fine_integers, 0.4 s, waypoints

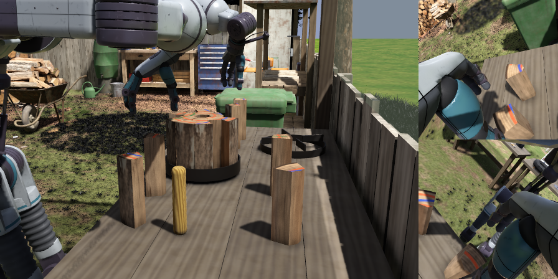R 431 -63 1118, 1 0 -100, -97 -22 -1, 98, tips 21 -1 153, 30 117 155, 6 117 154. L 701 426 1117, 0 0 -100, 34 -94 0, 85, tips 21 -5 154, 30 -111 155, 6 -111 154. Base. Camera 563 -1286 1344, 2 97 -26, 100 -2 -1
43131,-6318,111804,-24531,19550,-46,9807,2101,-147,15340,3023,11714,15469,573,11686,15441,70127,42644,111653,30911,5359,26,8550,2127,-480,15353,3011,-11070,15493,570,-11071,15439,0,0,0

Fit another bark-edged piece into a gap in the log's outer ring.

43143,-6163,110279,-24126,20105,-41,9104,2101,253,15340,3023,11214,15469,573,11186,15441,70079,42649,111642,30913,5359,21,8543,2134,-488,15356,3009,-11086,15492,572,-11086,15441,10,-2,-1
